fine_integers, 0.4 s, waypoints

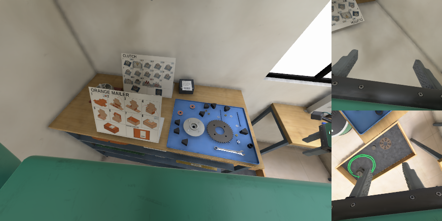R 336 -594 201, 0 0 -100, 86 -50 0, 60. L 502 95 677, 61 68 -42, -19 63 75, 110. Base. Head 5 53. Camera 125 -6 679, 59 6 -80, 9 -100 -1
33608,-59408,20107,-27216,-15625,-38,5985,50194,9543,67713,1492,21953,11087,11000,0,0,0,865,9309

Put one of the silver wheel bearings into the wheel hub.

33723,-58825,20405,-27247,-15653,44,5985,50368,10390,67604,1490,21995,11024,11000,2333,7448,910,871,9308
